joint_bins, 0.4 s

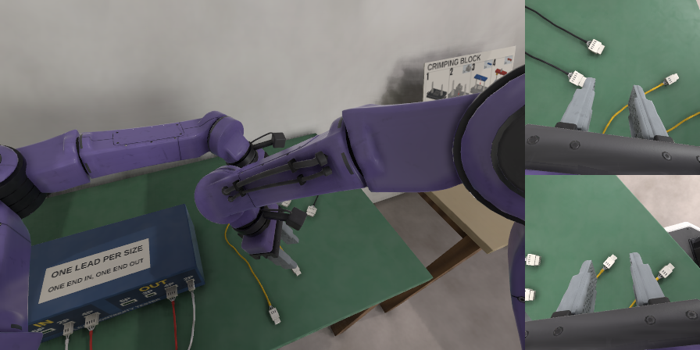R joints 142 -13 51 103 -11 -94 18, 354 -31 134, -2 -54 -84, -100 9 -3, 42. L joints 100 36 77 99 100 62 -56, 505 1 134, 0 -56 -83, -100 4 -3, 42. Torso joints 678. Base. Camera 129 6 612, 67 5 -74, 8 -100 0

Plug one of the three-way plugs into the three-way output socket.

116 128 127 127 148 132 174 115 119 105 129 112 137 150 68 115 128 128 128 128
